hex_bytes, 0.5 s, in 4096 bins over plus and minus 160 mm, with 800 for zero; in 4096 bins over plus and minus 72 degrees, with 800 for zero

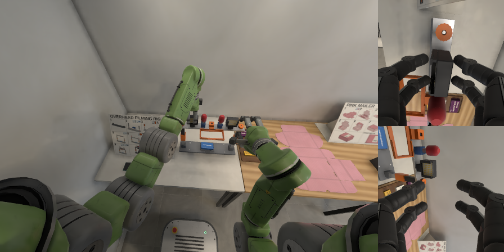R 224 418 334, 6 50 86, 1 -87 50, 45, tips 18 -31 147, 18 31 147, -18 31 147, -18 -30 147. L 13 548 510, -2 100 2, 0 -2 100, 35, tips 18 25 146, 18 -26 146, -18 -24 145, -18 25 146. Base. Camera 1668, 0 77 64, 100 0 0

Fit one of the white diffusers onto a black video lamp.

7FB7FF7FE800800800A368008008008008008008008008008008008009F384165E7FB7F1896C8F8007D680180083B8018008378048007C17FF800800800
